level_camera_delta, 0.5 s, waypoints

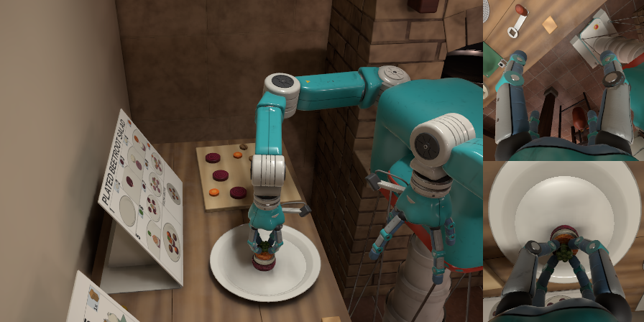R 60 770 828, 0 100 0, -75 1 -66, 25, tips 0 -17 124, 19 0 124, 0 21 124, -20 0 124. L 298 558 595, 0 100 0, -24 0 97, 126, tips 0 73 123, 73 0 123, 0 -73 123, -73 0 123. Base. Camera 835, 0 54 84, 100 0 0

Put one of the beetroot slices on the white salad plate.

R503475526500499500541t500478499i521500499m500519500r479500500 L500500500 B500500500
